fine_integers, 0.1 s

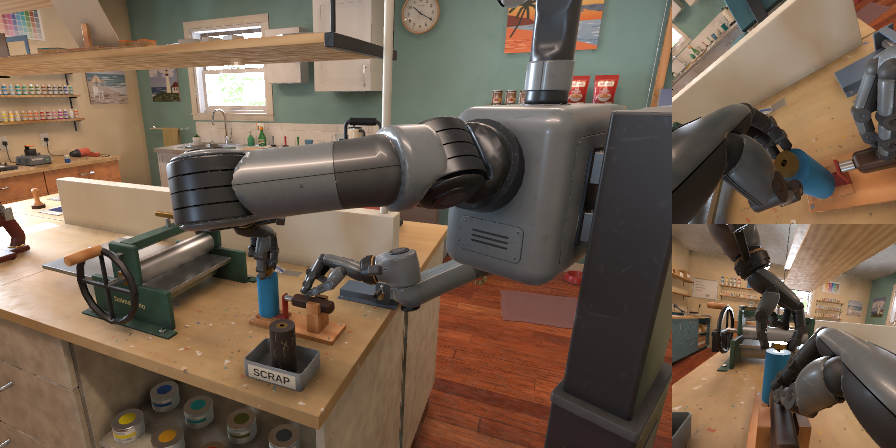R 457 156 103, 39 62 -68, 86 1 51, 0, tips 16 41 123, 24 50 125, 6 51 125, -13 41 62. L 560 201 138, -1 1 -100, -64 77 2, 38, tips 17 -20 123, 26 -74 124, 6 -74 124, -13 -40 64. Base. Camera -234 692 529, 71 -64 -29, -67 -74 -1
45732,15552,10339,-17705,-21543,-12144,0,1583,4053,12311,2370,4970,12466,560,5072,12459,-1332,4148,6170,55961,20102,13836,10729,-29449,-246,3758,1703,-1981,12306,2601,-7392,12413,560,-7385,12404,-1317,-4034,6408,0,0,0

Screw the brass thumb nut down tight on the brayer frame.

45870,15553,9209,-17792,-21498,-11888,0,1729,4687,12130,2379,4684,12305,560,4561,12300,-1334,4146,6180,56019,19816,13673,15782,-27060,-62,3764,1713,-1979,12308,2558,-7341,12413,560,-7320,12396,-1327,-4060,6618,6,2,-2
